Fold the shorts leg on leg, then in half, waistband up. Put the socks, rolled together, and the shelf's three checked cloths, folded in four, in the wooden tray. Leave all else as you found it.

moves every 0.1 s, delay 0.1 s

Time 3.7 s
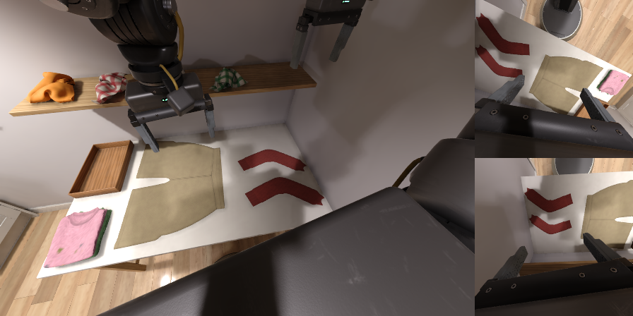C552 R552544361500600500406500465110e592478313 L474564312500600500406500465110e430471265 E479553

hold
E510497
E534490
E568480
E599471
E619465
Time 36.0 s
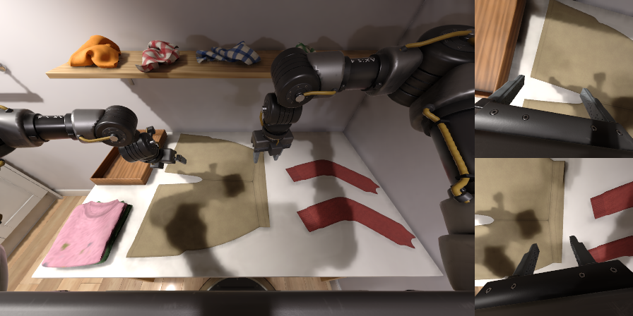C548 R527602343498599514598500517061e587524325 L433627360501587550600500497110e377545309 E500548

Re500505497 L500511500e500512500
L500509500e500510500
L500507500
Re500502499 L500505500e500505500
L500504500
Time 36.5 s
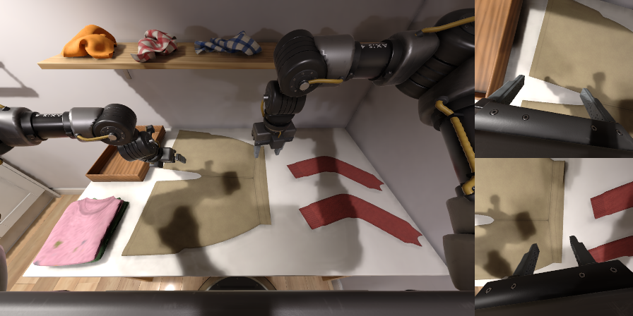C548 R527597343498599514598500517061e588521324 L433626360501587550600500497110e377544309 E500548

hold
hold
hold
R500508503501500500500e499499500 L500500507500500500494
R500516508503501500497e498498500 L499501517501500500482
R501523514505503501500e496498500 L498502526501499500500
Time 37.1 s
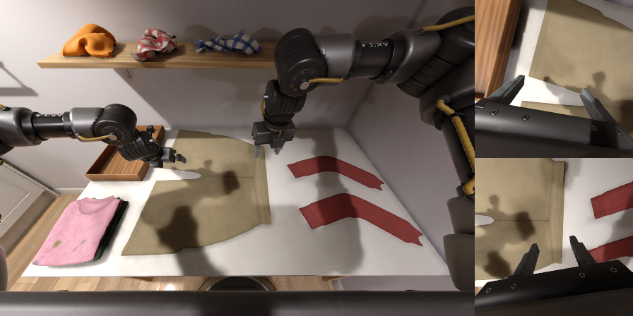C548 R527599344498599515599500517061e587520324 L432626362501587550600500497110e377545310 E500548

R500527518506503501500e495500501 L498502531501499500471
R501528521507503501497e495508504 L498502534502499500500
R501527522507503501495 L497502535502499500488
R501526522507503501500 L498503535
R500524523507503501500 L498504534502499500488
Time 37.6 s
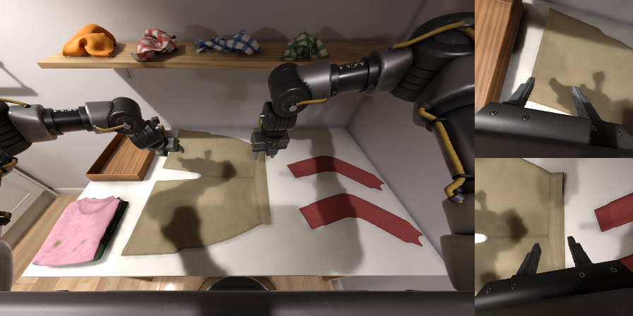C548 R528612353498597525599499512053e585523325 L431627378500586552600501498068e381547313 E500548

R501522524507504501500 L498504534
R500521524507504501496 L498503534502499499493
R500519525506503501500 L498504534
R501517526504502501500 L498504533
R501516527503502501500 L499505533501500500500
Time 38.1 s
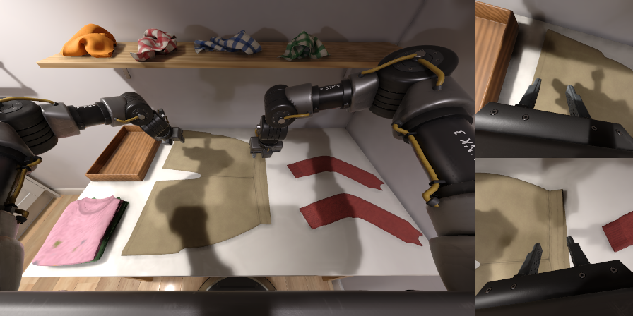C548 R528624366499593536600499506049e582534328 L430630397500585553600500500049e389551318 E500548

R501516528503502500500 L499506534
R501515529 L498506533
R500513530502501500497e488511503 L498506533501500500496
R500512531503502500500 L498508533
R500510531503502500500 L499508532
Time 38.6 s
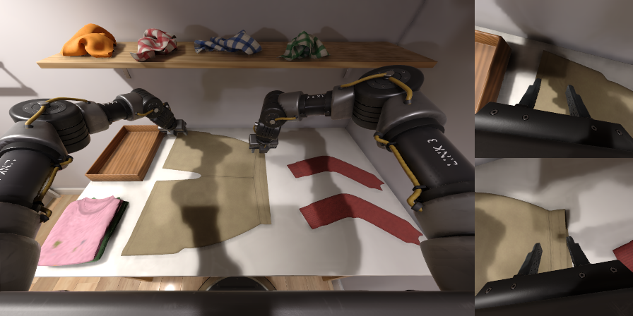C548 R528633383500592540600499502046e576543330 L429633416501584554600499500048e406556326 E500548

R501508526 L499506526
R501505518501501501500 L500504518
R501501509 L500502509
R499499502501500500500
hold
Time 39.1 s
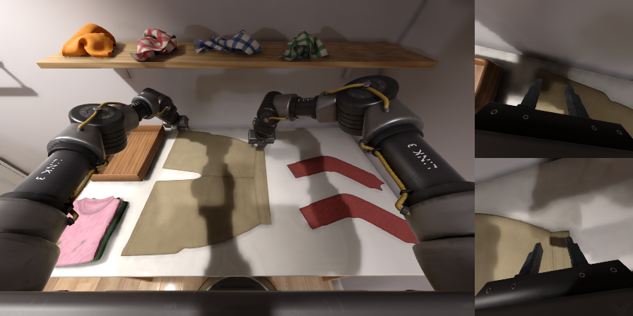C548 R529636393500591542600500500046e573546331 L429636426501584554600499499045e420561329 E500548

hold
R500501500
R500502501 L500501501
R500504501 L499503501
R499505501 L499505501
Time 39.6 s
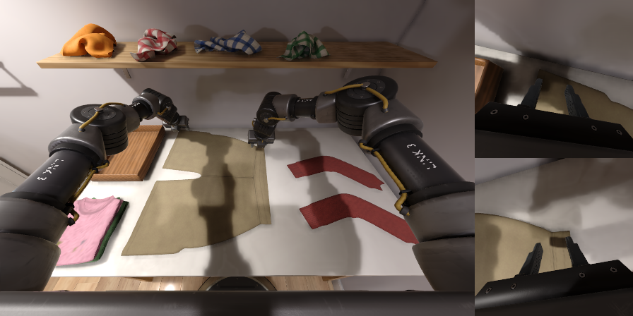C548 R528637394500591542600500500046e572547331 L428636427500584554600500500045e420562330 E500548

R499505502 L500505502
R499505502 L500505502
R499505501 L500505501500499501500
R499505501 L499506501
R499505502 L500506502
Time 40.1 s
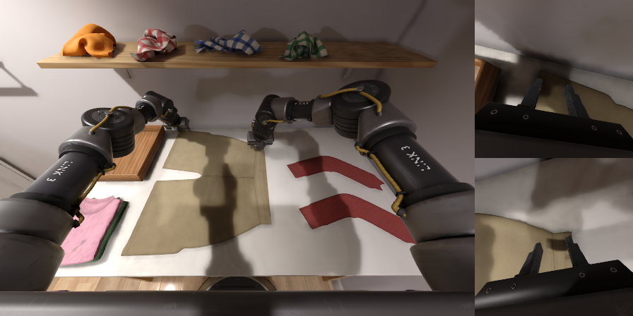C548 R528639394500591542600500500046e571549331 L428639427500584554600500500045e424564330 E500548

R499505502 L499505502
R498504501 L499503502
R499502501 L500502501
L500501500
hold
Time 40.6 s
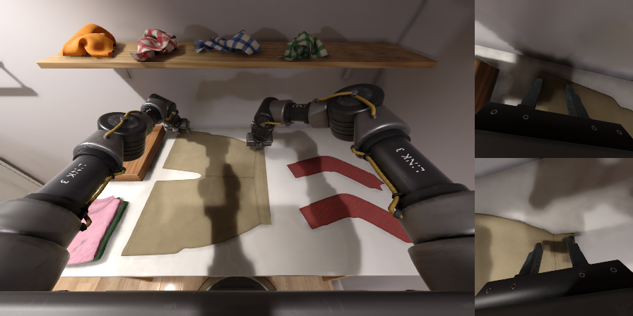C548 R527642395500591542600500500046e570551331 L428641428499584554600500500045e429567330 E500548

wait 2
R500501500 L500500500
R500502500 L500501501
R500502501 L500502501
R500502501 L501502501
R500502501 L500502501
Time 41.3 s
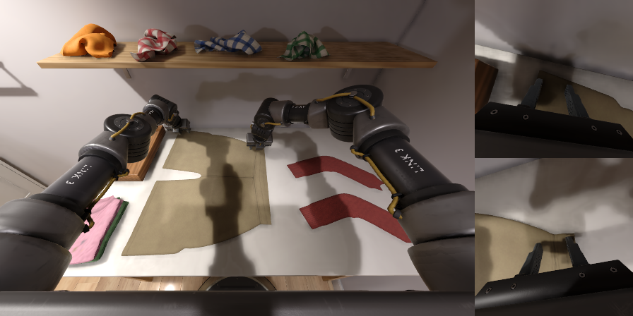C548 R527642396500591542600500500046e570551331 L428642429499584554600500500045e432569330 E500548

R500502501500500500494 L500502501500500500494
R500502501 L500502501
R499503501500500500490 L501502502500500500490
R498503501 L502503502
R497503500500500500494 L503503502500500500496
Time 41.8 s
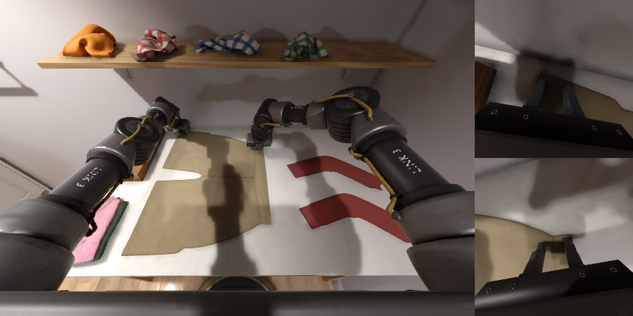C548 R527643397500591542600500500036e568552332 L428643430499584554600501500035e435572330 E500548

R497503500 L503503502
R497503500500500501496 L502503501500500500496
R497503501 L502504500
R497503501499500500496 L502504500500500500494
R497504501 L503504501
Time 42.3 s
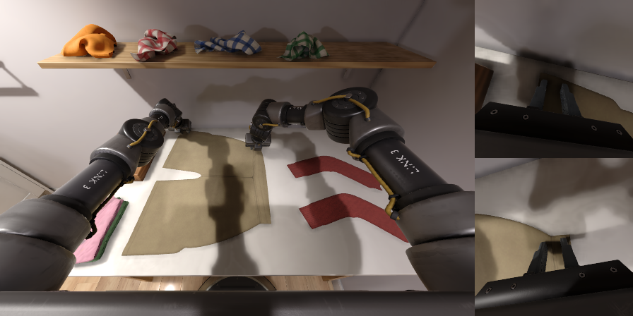C548 R526643397500590543600500500027e568553332 L429643430499584555600501500027e436572330 E500548

R497504500500500500493 L502504501500500500496
R497504500 L503504500
R497504501499500501497 L503504500499500500496
R496504500 L503504500
R497504500500500500495 L503505500500500500495
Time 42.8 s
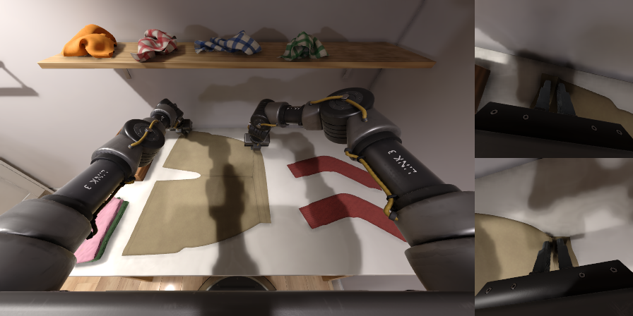C548 R525643397500591542600500500014e566553332 L431643431499584555600501500014e437573330 E500548

R497504500500500500500 L503505500
R497504501499500500497 L502505500
R496504501 L503505500499500500497
R497504501500500500495
L502505500
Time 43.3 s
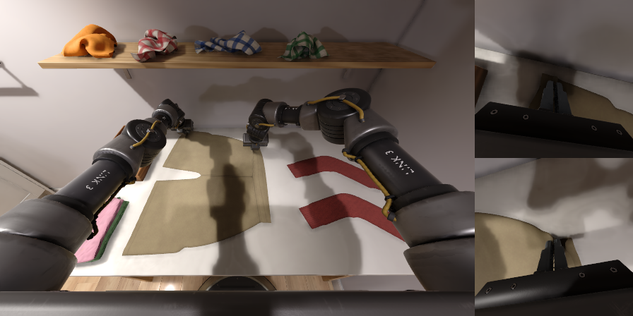C548 R523643397500591542600500500003e564553332 L432643431499583555600501501005e438573330 E500548

R498505501 L503505500
R498505501 L503505500
R498504500 L502505500499500499490
hold
hold
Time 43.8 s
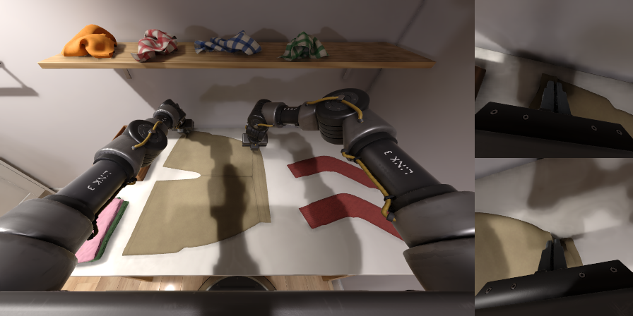C548 R522643397501590543600499499002e564553332 L433643431499583555600501501003e438573330 E500548

R499505501
hold
R499504501
L501505500
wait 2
R499501500 L499502498e489490502
R499498498 L500496495e477479504
R499493497499500501500 L500488493499501500500e466471503
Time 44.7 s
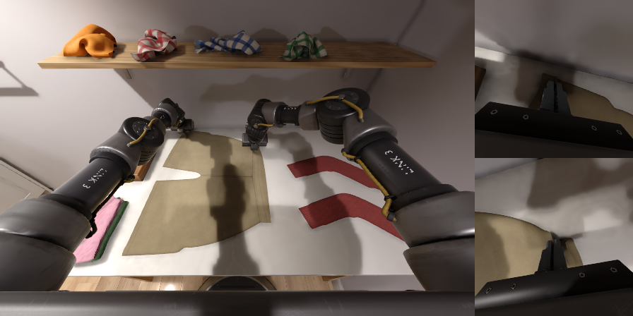C548 R522643396501590543600500500002e564553331 L432643430499584555600500501003e433568330 E500548

R499488495 L500479491e464469502
R501486493 L500477488499501499500
R501487492499499500500 L500479488
R500489493 L500482488
R499490493 L499484486
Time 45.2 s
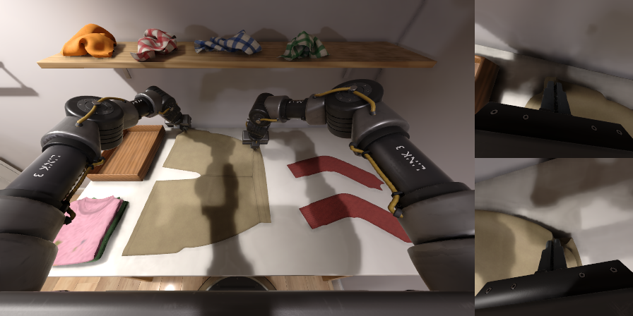C548 R522636393499591541600500500002e568548331 L433632424500584554600500500003e417554329 E500548

R500489491 L499485484
R500489489 L499485483
R500490489 L499485482
R500491489 L499486482
R499491489 L499487482
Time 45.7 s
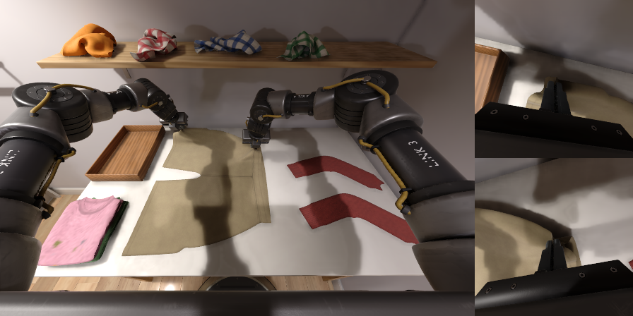C548 R522631387500591542600500500002e571543331 L432624415500584554600500500003e404546325 E500548

R500491488 L499488481
R500491488 L499487481
R500492488 L499488481
R500492488 L499488481
R499493489 L499489481
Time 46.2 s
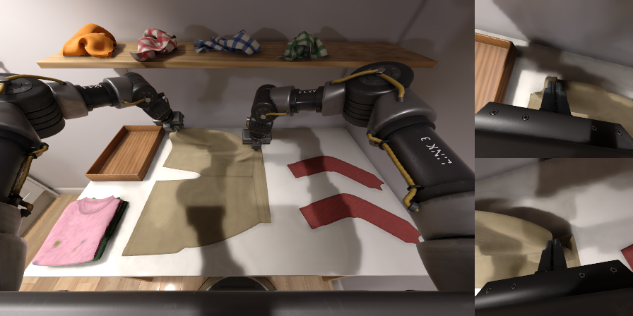C548 R522626381500591542600500500002e573539330 L431617405500584554600500500003e395540321 E500548

R499493488 L499489482
R500492488 L499490481
R500492488 L499490480
R500493487 L498490480
R499494487 L499490480
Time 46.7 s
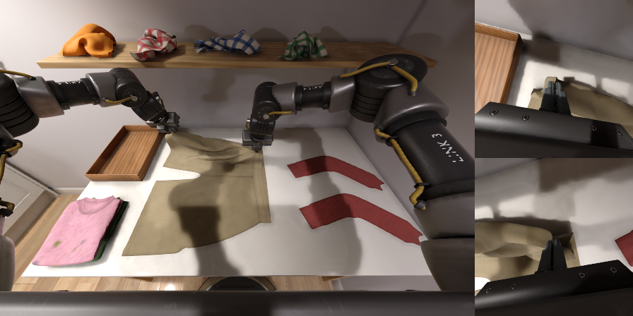C548 R521622375500591542600500500002e575536330 L431612394500584554600500500003e388536316 E500548

R499494488 L499490480
R500493487 L499490480e490490491
R500493487 L499492479e491490491
R500494486 L499492479
R500495487 L499492480
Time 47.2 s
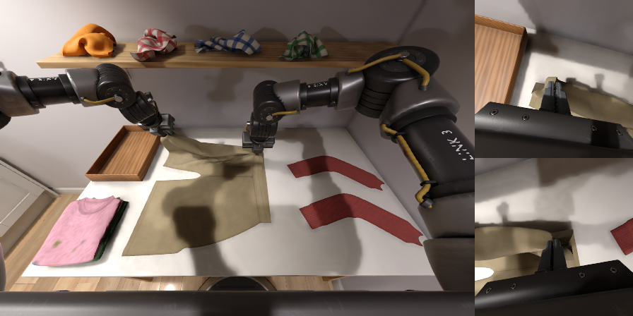C548 R521619368500591542600500500002e576533329 L430607383500584554600500500003e382531311 E500548

R499495490 L499493484
R499497493 L499496489
R500499496 L500499495
hold
hold
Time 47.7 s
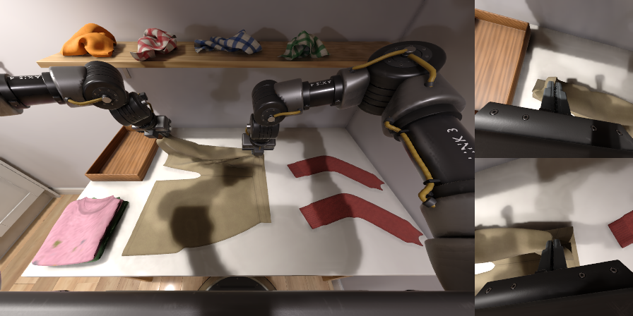C548 R521617365500591542600500500002e576531329 L430605378500584554600500500003e380530309 E500548

hold
L500499499
hold
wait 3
R500500500e499497500 L501500500
Re499496500
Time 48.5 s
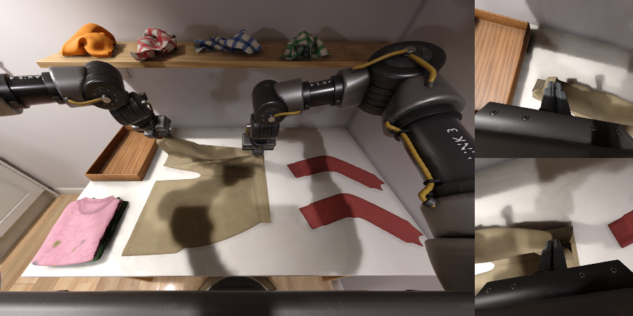C548 R521617365500591542600500500002e576531329 L430605378500584554600500500003e380530309 E500548

hold
Re500499501 Le499498500
Re500497502 Le499496501
Re500497502 Le499495502
R500501499e499497502 L500501500e499495501
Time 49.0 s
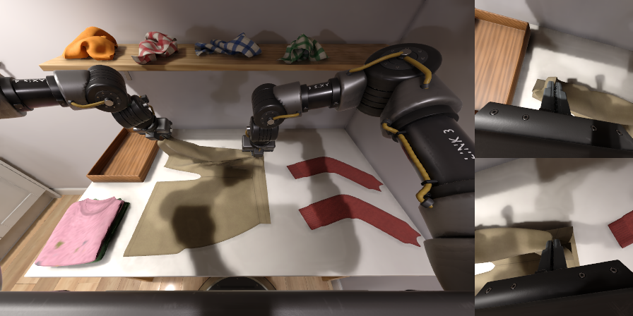C548 R521621365500591541600500500002e576533329 L430609378500584554600500500003e380532310 E500548

Re499497502 Le499495501
Re499496502 Le499494502
Re499495502 Le500493502
Re499495502 Le500493502
Re499495502 Le500494502
